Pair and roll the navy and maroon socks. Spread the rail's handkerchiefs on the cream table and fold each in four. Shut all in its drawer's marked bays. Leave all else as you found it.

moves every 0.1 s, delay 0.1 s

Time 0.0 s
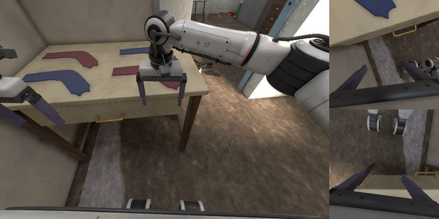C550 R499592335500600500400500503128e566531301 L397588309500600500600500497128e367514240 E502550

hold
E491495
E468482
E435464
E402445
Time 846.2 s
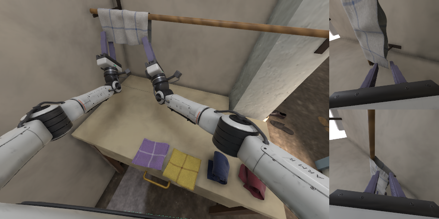C549 R481552399469447579523576560024e544566287 L430554421485442580523577560043e422568298 E506549

L500500500500500500475
hold
hold
hold
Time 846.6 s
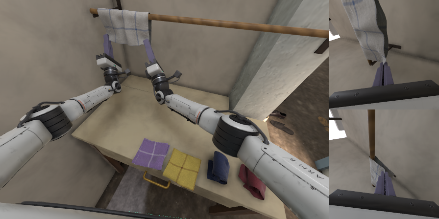C549 R481552399469447579523576560002e544566287 L430554421485442580523577560002e422568298 E506549

hold
hold
hold
R498499497496500501500 L499498496497500501500
R497497493493500503500 L497495491493500502500
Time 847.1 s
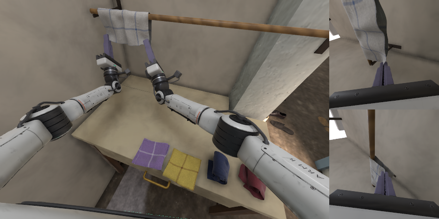C549 R481552399469448580523577559002e544566287 L430554421485442580523577559002e422568298 E506549

R497494489491500504500 L495492487491500504500
R496493487489500504500 L495491485490501505500e456493481
R496493487489500504500 L495491484489501505500
R496493487490499504500 L496492484489501504500
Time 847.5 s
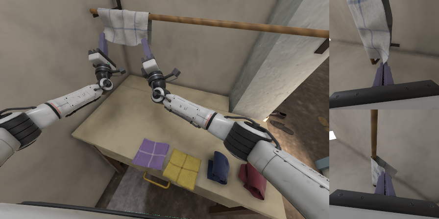C549 R480550394473459587518587546002e553572286 L428551415488454588518586547002e404568291 E506549

R497494488491500504500 L497492486491500504500
R497496491492500503500 L498494490493500503500
R498498495 L499497494496500502500
hold
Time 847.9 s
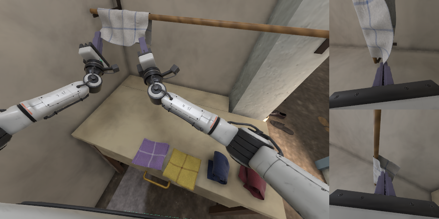C549 R478548390474469591513593535002e556576284 L426548410491466593514592536002e392564285 E506549

hold
hold
hold
L501503505504500498500
R500500500499500500500 L502506511508500496500
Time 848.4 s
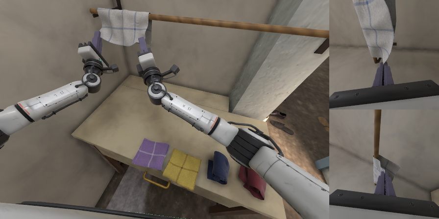C549 R478548390474469591514593535002e556576284 L426548410491466593513593535002e392563284 E506549

L505510514511500495500
L506510514513500495500
L506510512512500495500
L505508510510500496500
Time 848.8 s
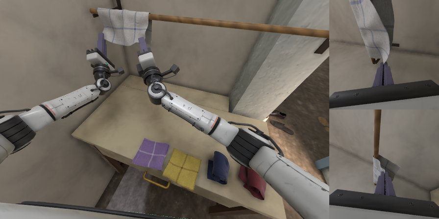C549 R478548390474470592514593534002e556576284 L428551415488452587519585550002e404569290 E506549

L502504506
L500501502501500499500
hold
hold
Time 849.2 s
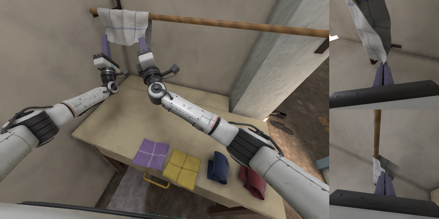C549 R478548390474470592514593534002e556576284 L429553418486444582522579557002e414570295 E506549

hold
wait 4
L501501499501500500511
L501501499501500500529
L501502499
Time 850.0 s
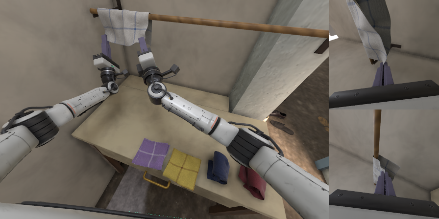C549 R478548390474470592514593534002e556576284 L429553418486444582523579557002e414570295 E506549

L500502499500500500534
L500502498
hold
hold
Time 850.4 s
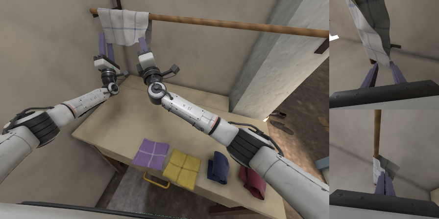C549 R478548390474470592514593534002e556576284 L430554417487444582523579557044e414570294 E506549

hold
L501500500
hold
L501500500
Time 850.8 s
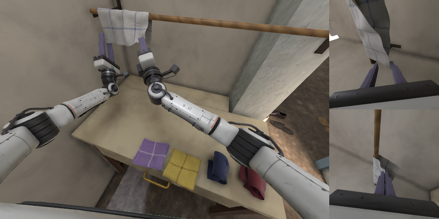C549 R478548390474470592514593534002e556576284 L429554417486444582523579558044e414571294 E506549

hold
hold
hold
hold
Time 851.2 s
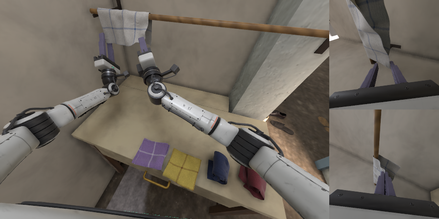C549 R478548390474470592514593534002e556576284 L430554417486444582523579558044e414571294 E506549

hold
hold
hold
L501503497
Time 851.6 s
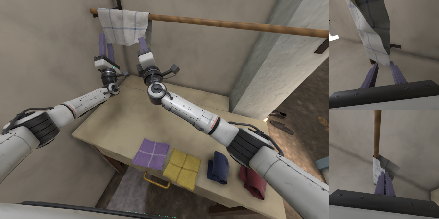C549 R478548390474470592514593534002e556576284 L430554417486444582523579558044e414571294 E506549

L501506493500499501500
L501508490
L501510489
L501511489
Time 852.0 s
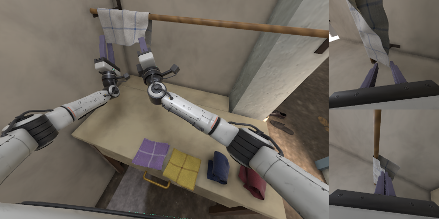C549 R478548390474470592514593534002e556576284 L430557414486444582521579558044e412572293 E506549

L501510489
L501509490
L500506492
L500504496
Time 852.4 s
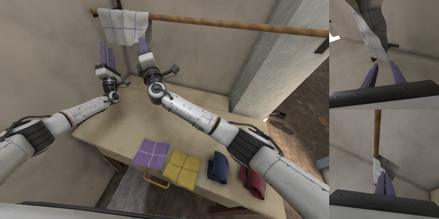C549 R478548390474470592514593534002e556576284 L431561410486444582521579558044e410575290 E506549

L500501499
hold
hold
hold
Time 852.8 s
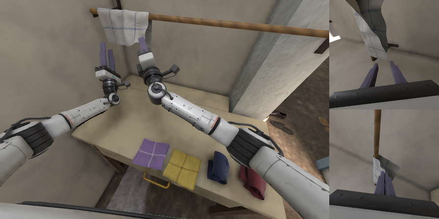C549 R478548390474470592514593534002e556576284 L431562409486444582521579558044e409575289 E506549

hold
L499500500
hold
hold
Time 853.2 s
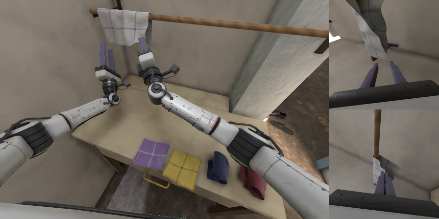C549 R478548390474470592514593534002e556576284 L430562409486444582521579558044e409575289 E506549

hold
hold
L501501508501500499506
L502502515502501498508
L502500517502501499500
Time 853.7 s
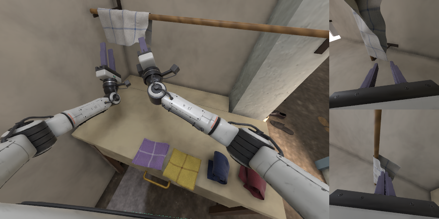C549 R478548390474470592514593534002e556576284 L431562411486443581522578559044e411575290 E506549

L500498515
L499495514501500499500
L499492512
L499490509
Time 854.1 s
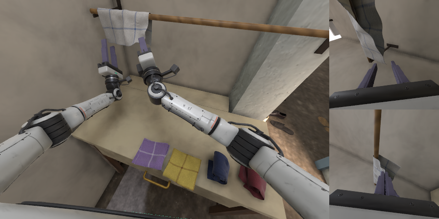C549 R478548390474470592514593534002e556576284 L431561417486441580524576560052e421573296 E506549

L498490505
L499494502
hold
hold
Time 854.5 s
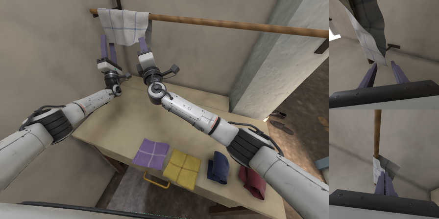C549 R478548390474470592514593534002e556576284 L430557419486441580524576560052e422571297 E506549

hold
L500500500500500500460
L500500500500500500460
L500500500500500500460
hold
L500500500500500500460
L500500500500500500475
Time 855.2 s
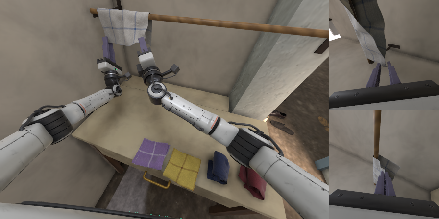C549 R478548390474470592514593534002e556576284 L430557419486441580524576560014e422571297 E506549

hold
hold
hold
hold
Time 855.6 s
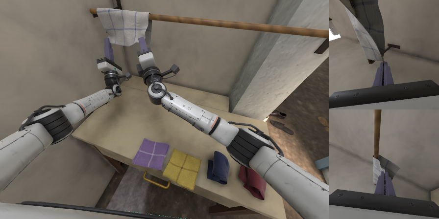C549 R478548390474470592514593534002e556576284 L430557419486441580524576560001e422571297 E506549

hold
hold
hold
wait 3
L498497497496500501500
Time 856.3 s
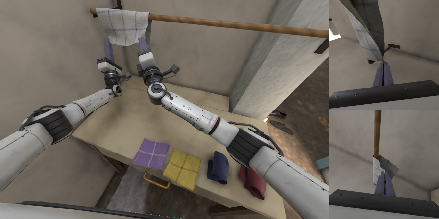C549 R478548390474470592514593534002e556576284 L430557419486441580524576560001e422571297 E506549

L496494493492499503500
L495490489491500504500
L495489487490501504500e458493482
L496488487489500505500
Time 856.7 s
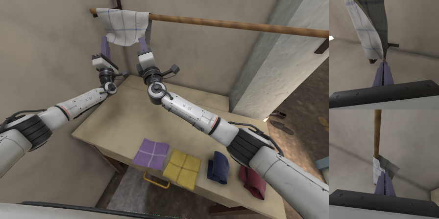C549 R478548390474470592514593534002e556576284 L428554416487451586520584551001e409571292 E506549

L496488487489500505500
L497490488490500504500
L498492491492500503500
L499496495496500502500
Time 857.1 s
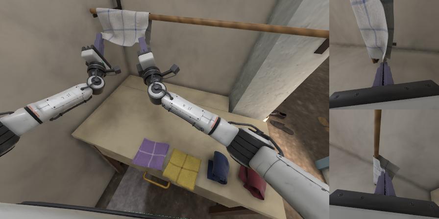C549 R478548390474470592514593535002e556576284 L427550410490465593514592537001e395567285 E506549

hold
hold
hold
L500500500
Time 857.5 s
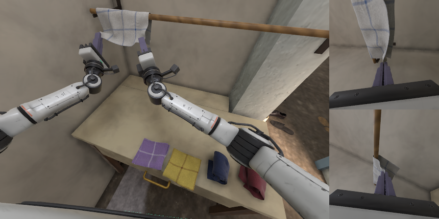C549 R478548390474470592514593534002e556576284 L426549410490466594513593535001e392565283 E506549

R499499499 L499499499499500500500
R498496496497500501500 L498495496497500501500
R497492492494500503500 L496490492494500502500
R497489488492500504500 L495487489492501503500
R496489486491500504500 L495487487491501504500
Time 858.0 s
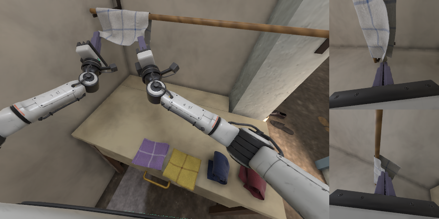C549 R477546388474473593512595530002e556576284 L425547408491471595512595530001e389563282 E506549

R497489485490500504500 L496487485490500504500
R497489483489500504500 L496488484489500504500
R497491481489500504500 L496489482488500505500
R497493479488500505500 L495491480487500505500
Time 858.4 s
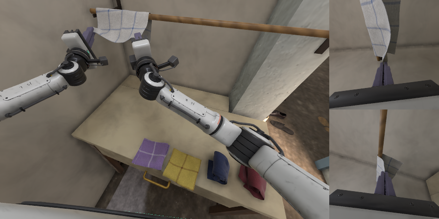C549 R476541381475486596506599516002e556575284 L423541401493485599506599516001e381554277 E506549

R497496478487501505500 L496496479486500505500
R498499476486501505500e492496501 L496500477486500505500
R498502472486500505500 L496503473486500505500
R498504470485500506500 L497504470485500505500
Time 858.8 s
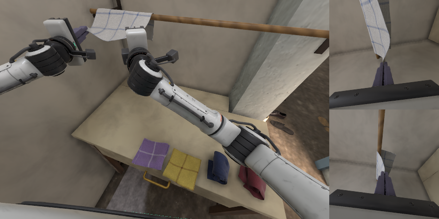C549 R475539371476503597498600496002e553574285 L421539392493504600498600496001e374545270 E506549

R499506468485500506500 L498506469484500505500
R502507469485500506500 L500507470484500506500
R507507475485500505500 L505507476485500505500
R511507482486500505500 L509507482487500505500
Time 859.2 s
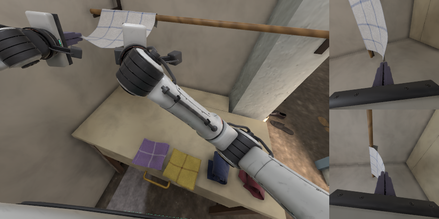C549 R474542357474523594489596474002e548576283 L421542378492526596489596473001e371539265 E506549

R514509487489501504500 L513509487489500504500
R516511489491501503500 L515510490491500503500
R517512490492500503500 L517512491492500503500e507495515
R517513491493500503500 L517513491492500503500e510497516
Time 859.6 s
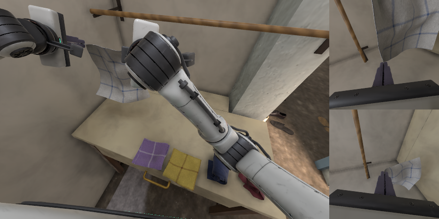C549 R480546350473537589483589458002e547577282 L426545371490541591483589458001e373537269 E506549

R517514492493500502500 L515513492493500502500e510500515
R516514492494500502500 L514514492494500502500
R514513493495501502500 L513513493495500502500
R512511494495501502500 L512511494495500502500
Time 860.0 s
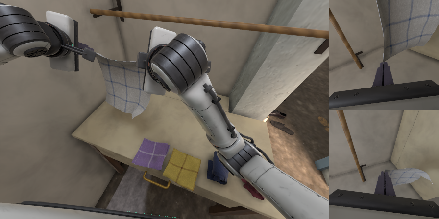C549 R487552346470544585480584449002e551582279 L432551367488550586480583449001e377537275 E506549

R507506497 L507507496
hold
R500500500
hold
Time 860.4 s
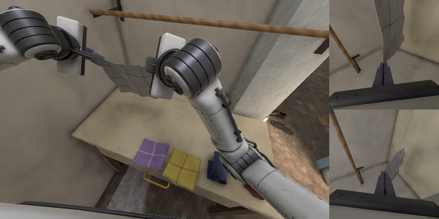C549 R491554344470548583478581446002e553584278 L436554366487553584478581445001e379537278 E506549

hold
hold
hold
hold
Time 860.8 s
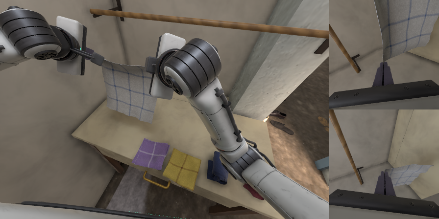C549 R491554344470548583478581446002e553584278 L436554366487553584478581445001e379537278 E506549

hold
hold
hold
hold
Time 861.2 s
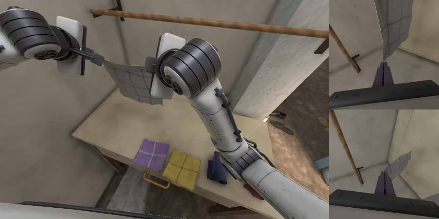C549 R491554344470548583478581446002e553584278 L436554366487553584478581445001e379537278 E506549

hold
hold
R506502501 L507502502
R513503503499500500500 L513503504
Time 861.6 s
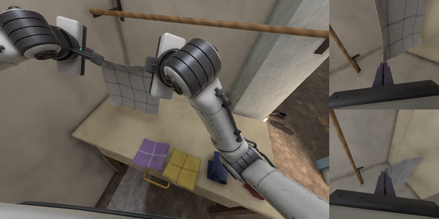C549 R491554344470548583478581446002e553584278 L436554366487553584478581445001e379537278 E506549

R518504505 L517504505499500500500
R519504505499499500500 L518505505
R520505506 L520505506499500501500
R522505507499500500500 L522506507
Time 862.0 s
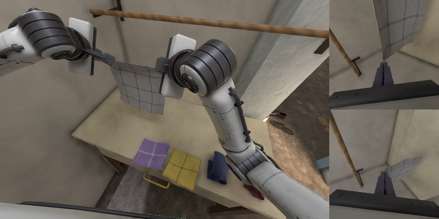C549 R498556346470549582479580445002e558586277 L442556368487554583479580445001e384538284 E506549

R524506508 L524506508499500500500
R524507509498500500500 L524506509499500500500
R525507510 L525507510499500500500
R526507511 L525508511499500500500
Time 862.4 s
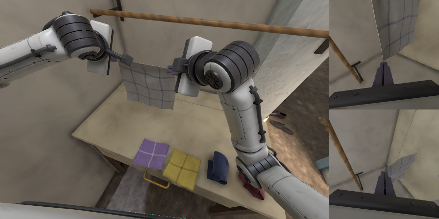C549 R508559350470550581479579443002e565588275 L453558371487555582478579443001e393539292 E506549

R526507512499501501500 L525508512499500501500e524499516
R526508513498500501500 L526508512499500501500
R526508513 L526507513499500500500
R525508514499500500500 L525508514
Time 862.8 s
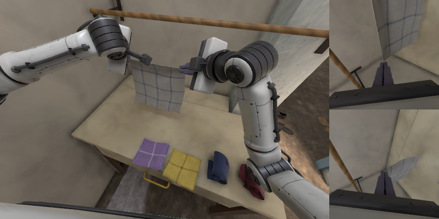C549 R519562355469551580478578442002e573589273 L464562376486556581477578442001e404539299 E506549

R524508515e510502494 L524508515
R524508515 L524508515
R524508515 L524508515499500500500
R524508516 L523508516
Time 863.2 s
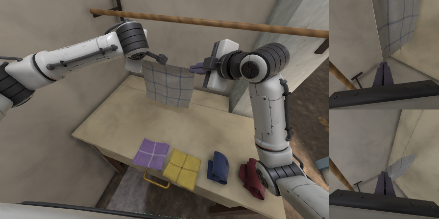C549 R530565361469552580478577441002e578590270 L475566383486557581478578441001e415541304 E506549

R522508516 L522508516
R520508515499500500500 L521508515500501500500
R520508515 L519507514
R518507515 L518507514
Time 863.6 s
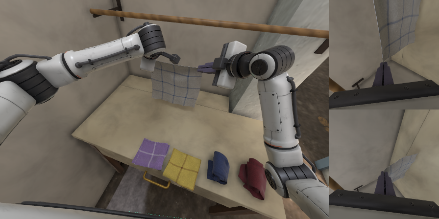C549 R540569368469553579478577440002e583589269 L485569390486558580478577440001e426541307 E506549

R516506514 L516507514
R515505513 L515506513
R513505511 L513505511500500500500
R511505509 L511504509
